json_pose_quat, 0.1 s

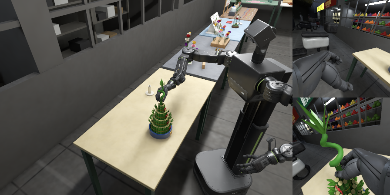R 627 -49 289, 33 75 -57, 91 -41 -1, 10, tips 12 26 106, 17 48 107, 3 49 107, -10 63 102, -23 65 92. L 328 417 188, 44 -63 -64, -82 -58 0, 66, tips 12 0 105, 18 -78 105, 4 -79 105, -11 -79 102, -24 -80 90. Base. Camera 917 886 1022, -16 -79 -59, -98 21 -1
{"right": {"position": [0.627, -0.049, 0.289], "rotation": [0.255, -0.745, -0.480, -0.386], "gripper": 0.010, "thumb": [0.012, 0.026, 0.106], "index": [0.017, 0.048, 0.107], "middle": [0.003, 0.049, 0.107], "ring": [-0.010, 0.063, 0.102], "little": [-0.023, 0.065, 0.092]}, "left": {"position": [0.328, 0.417, 0.188], "rotation": [0.195, 0.803, -0.418, 0.377], "gripper": 0.066, "thumb": [0.012, 0.000, 0.105], "index": [0.018, -0.078, 0.105], "middle": [0.004, -0.079, 0.105], "ring": [-0.011, -0.079, 0.102], "little": [-0.024, -0.080, 0.090]}, "base": [0.000, 0.000, 0.000]}

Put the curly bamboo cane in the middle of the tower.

{"right": {"position": [0.627, -0.050, 0.286], "gripper": 0.000, "thumb": [0.012, 0.043, 0.101], "index": [0.017, 0.040, 0.104], "middle": [0.004, 0.039, 0.102], "little": [-0.023, 0.066, 0.092]}, "left": {"rotation": [0.195, 0.803, -0.418, 0.378], "index": [0.018, -0.079, 0.105]}}
